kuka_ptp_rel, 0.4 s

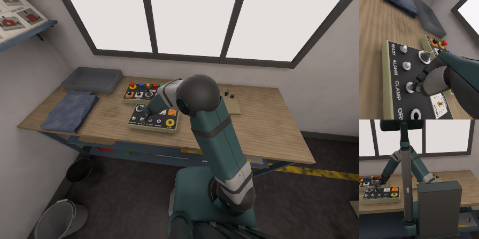R joints -45 34 108 1 0, 459 424 89, 0 0 -100, 71 71 0, 0, tips 15 40 124, 17 51 125, 7 44 74. Torso joints 607. Base. Camera 11 180 747, 57 5 -82, 9 -100 0

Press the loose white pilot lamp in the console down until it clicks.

PTP_REL {A1 -0.02, A2 1.80, A3 -0.26, A4 -1.44, A5 0.02}
GRIP(0.2)
SET_thumb({thumb_x 0.5, thumb_y 3.1, thumb_z -1.3})
SET_index({index_x 0.8, index_y -3.2, index_z -1.1})
SET_middle({middle_x 0.0, middle_y 0.1, middle_z -3.7})
